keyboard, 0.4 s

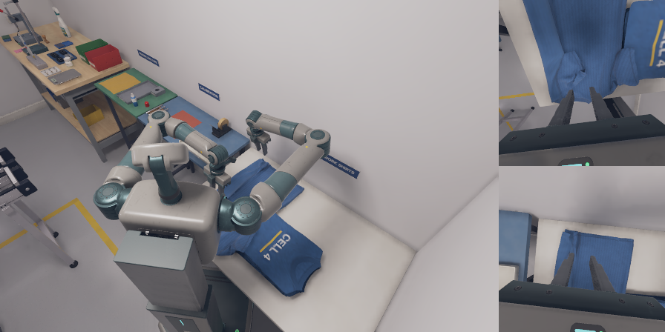R 72 1054 1077, 17 97 17, 70 0 -71, 39. L -156 1054 762, -10 99 -11, 74 0 -67, 39. Base. Camera 1276, 0 74 67, 100 0 0

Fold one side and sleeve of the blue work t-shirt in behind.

R> d1 f8 w7 x39 L> a1 f10 w2 x39
